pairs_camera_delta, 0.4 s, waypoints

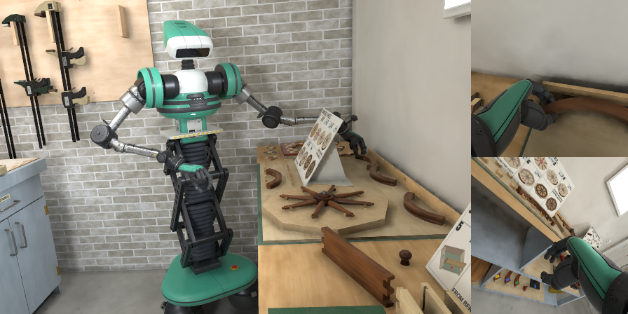R -131 134 1590, 40 92 -2, 87 -39 -30, 26, tips 15 26 124, 24 67 125, 6 67 125, -10 40 66, -21 39 60. L 623 -11 1866, 19 97 -13, -83 9 -55, 18, tips 15 -31 124, 24 -64 125, 7 -65 125, -10 -40 61, -21 -39 55. Base. Camera 1344, -7 -97 -23

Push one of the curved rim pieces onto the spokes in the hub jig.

R: position x=+0 y=+0 z=+0 rotation rx=+0.4 ry=+0.2 rz=+0.1 grip=-1 thumb thumb_x=+0 thumb_y=+0 thumb_z=+0 index index_x=+0 index_y=+0 index_z=+0 middle middle_x=+0 middle_y=+0 middle_z=+0 ring ring_x=+0 ring_y=+0 ring_z=-1 little little_x=+0 little_y=+0 little_z=-1 | L: position x=-2 y=-2 z=+8 rotation rx=+0.6 ry=+8.2 rz=+1.9 grip=-14 thumb thumb_x=+2 thumb_y=-17 thumb_z=-5 index index_x=-1 index_y=+8 index_z=-2 middle middle_x=-1 middle_y=+8 middle_z=-3 ring ring_x=+0 ring_y=+0 ring_z=-4 little little_x=+0 little_y=-1 little_z=-2 | base forward=+0 left=+0 turn_left=+0.0
